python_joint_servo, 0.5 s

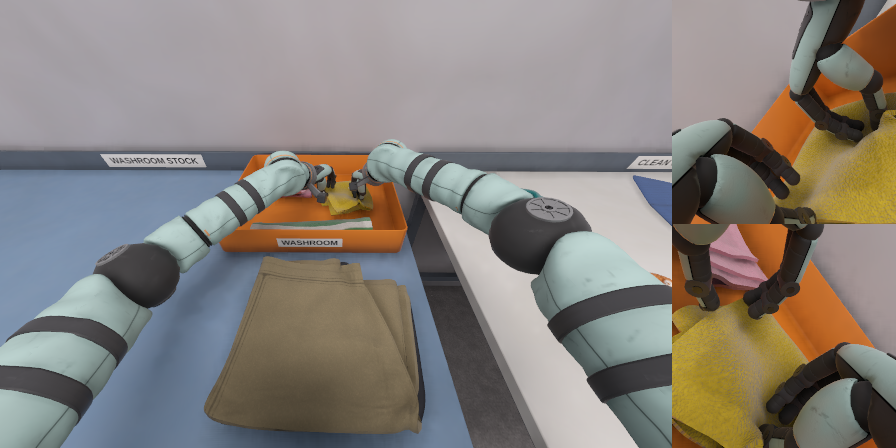R joints 106 29 -88 40 101 -49 34, 785 -65 828, 7 2 -100, 95 31 7, 10, tips 13 29 103, 18 51 105, 3 52 105. L joints 89 30 -51 57 63 -47 32, 784 23 856, 32 -17 -93, -82 44 -37, 19, tips 13 -23 105, 18 -55 105, 3 -54 106. Torso joints 121. Base. Head 0 26. Camera 244 0 1227, 73 0 -69, 0 -100 0
right.servo_j([1.847, 0.501, -1.528, 0.693, 1.757, -0.864, 0.596])
right.gripper.move(0.010)
right.move_thumb(0.013, 0.029, 0.103)
right.move_index(0.018, 0.051, 0.105)
right.move_middle(0.003, 0.052, 0.105)
left.servo_j([1.551, 0.516, -0.891, 0.993, 1.101, -0.813, 0.560])
left.gripper.move(0.019)
left.move_thumb(0.013, -0.023, 0.105)
left.move_index(0.018, -0.055, 0.105)
left.move_middle(0.003, -0.054, 0.106)
torso.move(0.121)
base.move(0.000, 0.000, 0.000)
head.move(0.001, 0.451)

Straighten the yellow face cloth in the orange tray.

right.servo_j([1.843, 0.497, -1.527, 0.687, 1.757, -0.862, 0.590])
right.gripper.move(0.014)
right.move_thumb(0.013, 0.027, 0.104)
right.move_index(0.018, 0.053, 0.105)
right.move_middle(0.003, 0.053, 0.106)
left.servo_j([1.569, 0.520, -0.893, 1.018, 1.200, -0.897, 0.523])
left.gripper.move(0.001)
left.move_thumb(0.014, -0.041, 0.099)
left.move_index(0.018, -0.043, 0.102)
left.move_middle(0.003, -0.047, 0.103)
base.move(0.000, 0.000, -0.001)
